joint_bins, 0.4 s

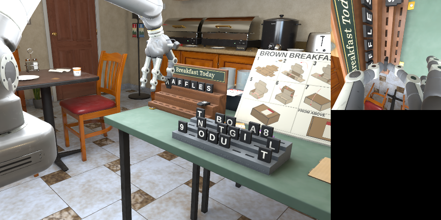R joints -47 49 -54 77 25 63 157, 772 158 149, 33 -3 -94, -94 7 -33, 6, tips 0 -17 176, 30 111 168, 0 13 178, -30 111 168. Torso joints 654. Base. Camera -73 -571 340, 72 63 -29, 66 -75 1

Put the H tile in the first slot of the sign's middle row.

130 153 131 91 128 140 148 0 128 128 128 128 128 128 128 128 128 128 128 128 128 128 128 128
